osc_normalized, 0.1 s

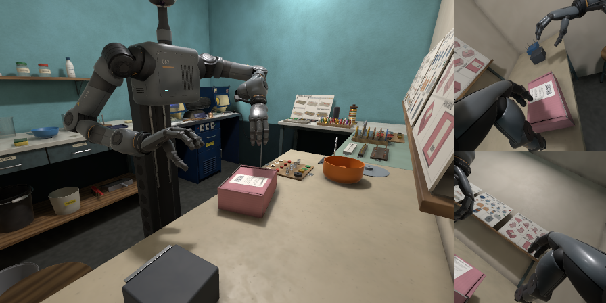R 468 -273 1015, 80 22 -56, 55 13 83, 73, tips 16 2 124, 28 91 125, 6 91 125, -17 91 121. L 497 39 1003, 4 -2 -100, -56 83 -4, 73, tips 16 -2 124, 28 -92 125, 6 -91 125, -17 -91 121. Base. Camera 902 -670 1204, -58 76 -30, 80 61 -1

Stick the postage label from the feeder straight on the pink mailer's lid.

[0.000, 0.000, 0.000, 0.000, 0.000, 0.000, -0.51, 0.000, 0.000, 0.000, 0.000, 0.000, 0.000, 0.000, 0.000, 0.000, 0.000, 0.000, 0.000, -0.016, 0.117, 0.040, -0.023, -0.001, 0.069, -0.52, 0.000, 0.000, 0.000, 0.000, 0.000, 0.000, 0.000, 0.000, 0.000, 0.000, 0.000, 0.000, 0.000, 0.000, 0.000]
